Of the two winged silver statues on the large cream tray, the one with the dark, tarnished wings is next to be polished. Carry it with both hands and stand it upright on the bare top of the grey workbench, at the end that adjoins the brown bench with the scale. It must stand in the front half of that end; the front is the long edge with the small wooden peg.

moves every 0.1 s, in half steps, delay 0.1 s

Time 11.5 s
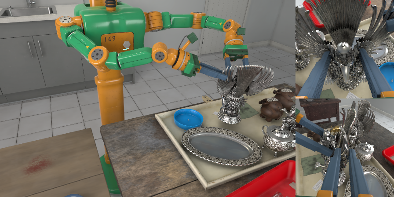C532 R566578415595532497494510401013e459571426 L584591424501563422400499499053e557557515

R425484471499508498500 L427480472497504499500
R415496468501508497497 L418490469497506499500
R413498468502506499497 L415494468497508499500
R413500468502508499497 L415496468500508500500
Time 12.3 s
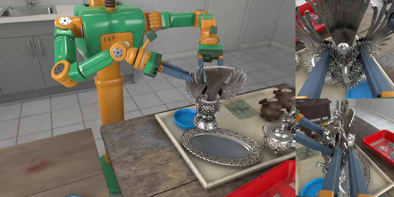C532 R533575402595531489486509401012e432579414 L553588409496562422400500505053e559553509

R414500466501508502500 L415494468497508499500e504472444
R415502468501508502500 L415494468497508499500e501470441
R413502468500508500500 L415496468498508501500
R413504468500508500500 L415496468498510501500
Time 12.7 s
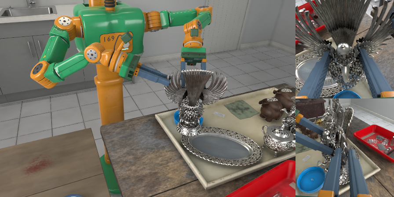C532 R515575395594531485482510402011e416580413 L535588401493562422400501510053e560548497

R415506468501508502500 L416498470498508501500
R413512468501508502500 L416502470498508501500
R416516470500508500500 L418506469498508501500
R423520471500508500500 L425510471498508501500
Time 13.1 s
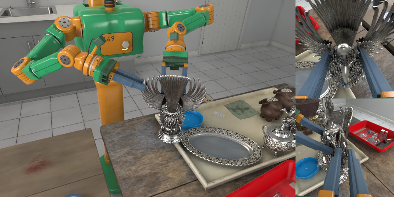C532 R497576389593530482478510403011e399578417 L517590394489562422401501514053e557544481

R430522475501508502500 L435512476e473504439
R442526480499506503497 L447516480499506503500e474508450
R459530486499504503506 L462520488e479512463
R477534493 L480522496e491520480
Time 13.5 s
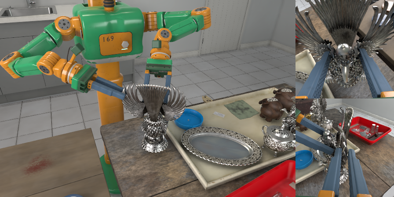C532 R484581384593530478475510404011e388576424 L504595388486563423402500518053e552545468

R489534499 L494522502496502501500e494520489
R497526503 L501514504
R499516503 L502506506
R499508503501502502500
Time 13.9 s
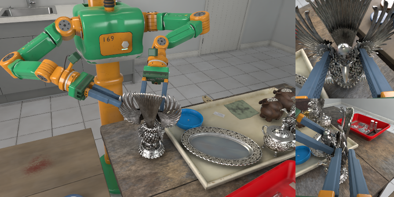C532 R482586383593530478474510404011e386577426 L502600387485562423402500520053e550548464

hold
hold
R497504503
R497506503 L501496504
R497510503 L501500504
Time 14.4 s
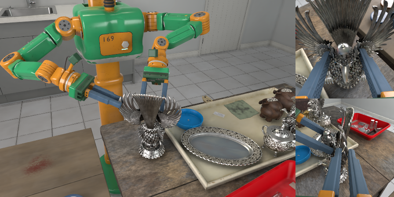C532 R482587383593530478474510404011e386577426 L502600387485562423402501520053e550549464

R499510503 L501502504
R499510503 L502502506
R497510503 L499500504
R497510503 L499500504
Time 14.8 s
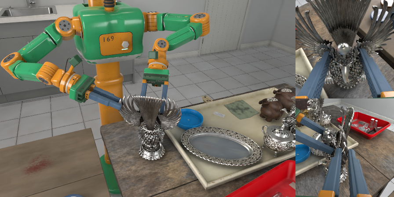C532 R482588383593530478474510404011e386578427 L502602387485562423402501520053e550550464

R497510503 L499502504
R499498504500500500500 L499496504500500500500
R499498504501500502500 L502496506501498502500
hold
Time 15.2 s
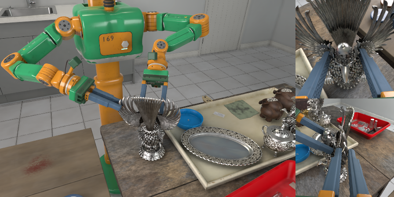C532 R482589383593530477473510404011e386578427 L502603387485562423402501520053e550551464

R501500502
L501494504
hold
R499500503500502500529 L501494504497500499519
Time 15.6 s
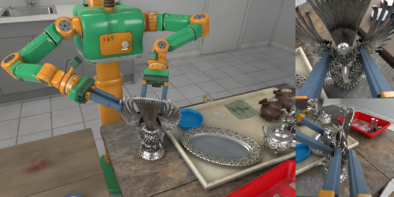C532 R482589383593530478474510404011e386578427 L502603387485563424402500520053e550550464

L501498502498498501500
R497498503499502503500
hold
R501500502
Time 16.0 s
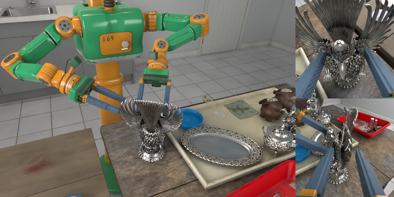C532 R482589383592531477473510404040e386578427 L502602387485562423402500519072e550551464

R493498504 L501496510
R479492507 L503486522
R463486510 L505476534
R450482515 L509468544
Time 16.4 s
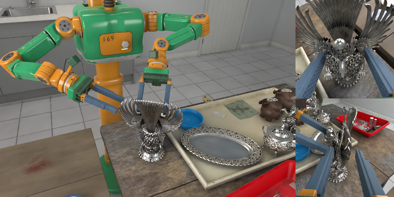C532 R480589383592531477472510404040e384576428 L503601389485562423402500519072e551550465

R437474509 L515458550
R428466499 L522448552
R432462492 L526446546
R443462488 L529452536e512472555
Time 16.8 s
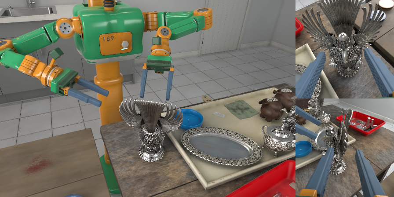C532 R467583384592531477472510404040e375567434 L506592398485561423402500519072e555546475

R455468486e492482509 L526460527
R465474489e496500508 L522468520
R477484493e498504505 L513480514
Re499502503 L507490508
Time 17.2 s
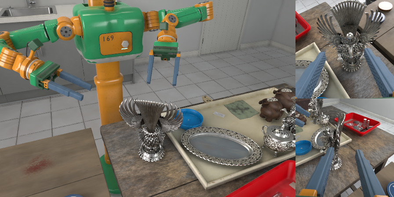C532 R457577382592531477473509404040e373562437 L511583404485562423402500519072e558542485

hold
R499498503 L501500502
hold
hold
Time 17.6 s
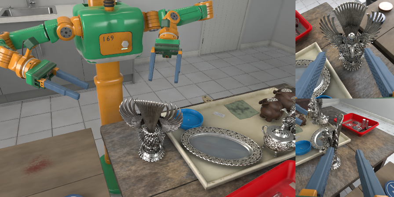C532 R456576381592531477473509404040e373562437 L512582405485562423402500519072e558542486

hold
hold
hold
hold
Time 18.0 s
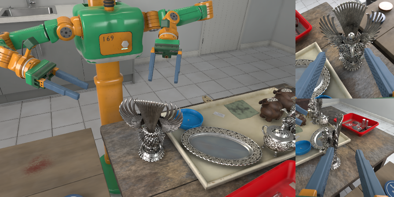C532 R456576381592531477473509404040e373563437 L512582405485562423402500519072e558542486

hold
hold
hold
hold
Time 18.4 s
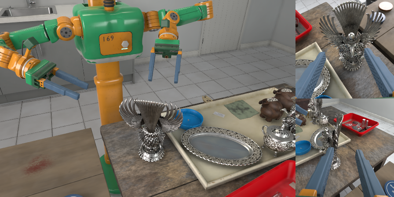C532 R456576381592531477473509404040e373563437 L512582405485562423402500519072e558542486

done
